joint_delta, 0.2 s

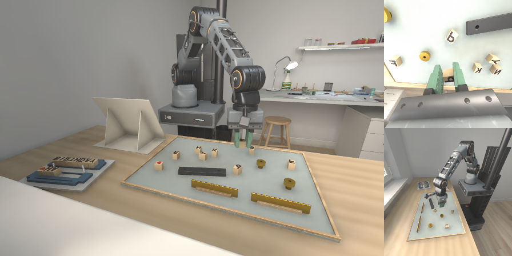R joints -40 44 86 0 50 26, 460 341 85, 0 1 -100, 24 -97 -1, 23. Torso joints 458. Base. Camera 996 362 312, -89 -31 -33, -32 95 -1

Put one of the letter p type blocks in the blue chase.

R564479540495479343477 B500500500
